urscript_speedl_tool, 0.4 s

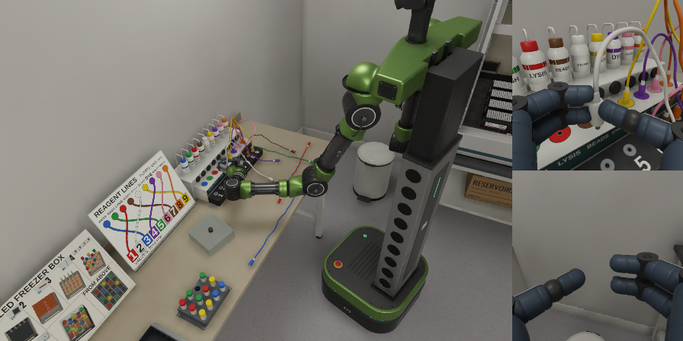R 738 1190 1934, 22 6 97, 97 -8 -21, 22, tips 0 -20 130, 12 19 131, -12 19 131. L -228 1168 1398, -48 6 88, 87 13 47, 3, tips 0 9 124, 12 -11 130, -12 -11 131. Base. Camera 2121, -5 67 74, 100 7 0

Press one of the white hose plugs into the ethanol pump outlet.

speedl(in_tool([0.000, 0.000, 0.000, 0.00, 0.00, 0.00]), a=5) # right
rq_move(210) # right
set_thumb([0.000, 0.000, 0.000]) # right
set_index([0.000, 0.000, 0.000]) # right
set_middle([0.000, 0.000, 0.000]) # right
speedl(in_tool([-0.052, 0.041, 0.119, 0.00, 0.01, 0.00]), a=5) # left
rq_move(255) # left
set_thumb([0.000, 0.000, 0.000]) # left
set_index([0.000, 0.000, 0.000]) # left
set_middle([0.000, 0.000, 0.000]) # left
set_base([0.000, 0.000, 0.000])
